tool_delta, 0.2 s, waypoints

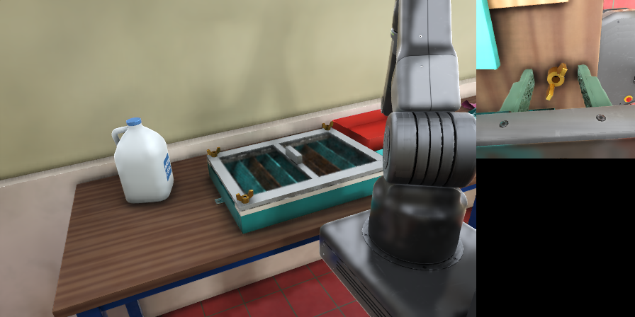R 443 521 804, 0 100 0, 34 0 -94, 52. Base. Camera 533, -4 45 89, 100 9 0

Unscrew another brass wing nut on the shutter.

R501500479 B500500500
